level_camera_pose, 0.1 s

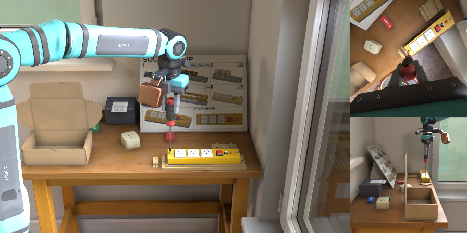R -14 699 1376, 1 100 4, 91 0 -41, 31. Base. Camera 918, 0 47 88, 100 0 0
R496675594501600504591500459031 B500500500

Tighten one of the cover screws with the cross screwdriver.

R496673594499600504599501516022
